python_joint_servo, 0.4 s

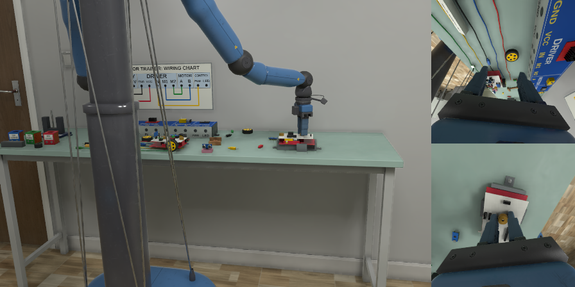R joints 49 30 51 0 -81 -163, 417 -610 874, 0 0 -100, -92 -40 0, 23. L joints 15 10 90 26 -111 -119, 468 223 954, -8 -45 -89, 93 -35 9, 65. Torso joints 819. Base. Camera -1344 -645 1270, 94 23 -24, 23 -97 -3
right.servo_j([0.863, 0.519, 0.886, -0.001, -1.410, -2.845])
right.gripper.move(0.023)
left.servo_j([0.259, 0.181, 1.569, 0.457, -1.930, -2.081])
left.gripper.move(0.065)
torso.move(0.819)
base.move(0.000, 0.000, 0.000)

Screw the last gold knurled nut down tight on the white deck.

right.servo_j([0.864, 0.517, 0.885, 0.004, -1.401, -2.404])
right.gripper.move(0.012)
left.servo_j([0.258, 0.182, 1.567, 0.457, -1.930, -2.080])
